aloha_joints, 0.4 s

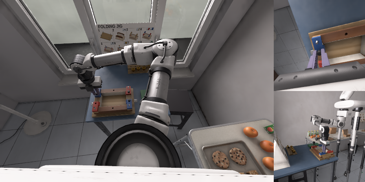R joints 21 99 -98 115 -85 79 -93, 600 259 83, 0 0 -100, 11 -99 0, 13. Torso joints 619. Base. Head 1 55. Camera 242 2 620, 58 1 -82, 2 -100 0
[0.367, 1.732, -1.708, 2.015, -1.483, 1.383, -1.629, 0.12, 0.619, 0.000, 0.000, 0.000, 0.022, 0.958]

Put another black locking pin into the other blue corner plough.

[0.365, 1.724, -1.720, 2.014, -1.495, 1.376, -1.626, 0.00, 0.619, 0.000, 0.000, 0.000, 0.023, 0.958]
